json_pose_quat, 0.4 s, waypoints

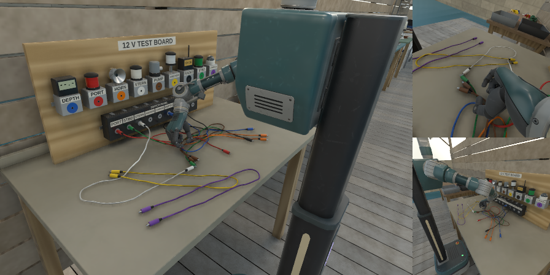R 441 -104 43, -39 -4 -92, -12 99 1, 14, tips 18 26 106, 17 67 107, 7 44 74, -10 40 66, -21 39 60. Base. Camera -170 574 557, 53 -71 -46, -78 -62 5
{"arm": {"position": [0.441, -0.104, 0.043], "rotation": [0.201, 0.059, -0.978, 0.007], "gripper": 0.014, "thumb": [0.018, 0.026, 0.106], "index": [0.017, 0.067, 0.107], "middle": [0.007, 0.044, 0.074], "ring": [-0.010, 0.040, 0.066], "little": [-0.021, 0.039, 0.060]}, "base": [0.000, 0.000, 0.000]}

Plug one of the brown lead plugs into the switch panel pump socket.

{"arm": {"position": [0.420, -0.108, 0.033], "rotation": [0.201, 0.060, -0.978, 0.008], "gripper": 0.007, "thumb": [0.018, 0.031, 0.106], "index": [0.018, 0.061, 0.108], "middle": [0.007, 0.044, 0.073], "ring": [-0.010, 0.040, 0.065]}}
